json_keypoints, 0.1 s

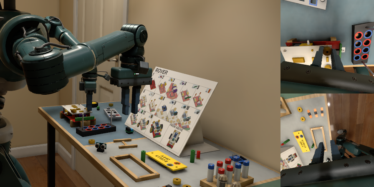R 279 -420 221, 0 0 -100, -100 -10 0, 19. L 386 174 78, 0 0 -100, -25 -97 0, 23. Base. Camera -180 -1287 471, 48 85 -20, 87 -48 5
{"right": {"points": [279.0, -420.7, 340.5, 298.9, -418.4, 220.6, 259.6, -422.2, 220.5]}, "left": {"points": [386.3, 173.9, 198.1, 380.9, 152.8, 78.1, 391.8, 194.5, 78.1]}, "base": [0.0, 0.0, 0.000]}

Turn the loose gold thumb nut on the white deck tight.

{"right": {"points": [279.2, -420.7, 340.4, 299.1, -418.4, 220.4, 259.8, -422.2, 220.4]}, "left": {"points": [386.6, 172.9, 197.1, 374.9, 160.9, 77.1, 398.2, 184.5, 77.1]}, "base": [0.1, 0.0, 0.000]}
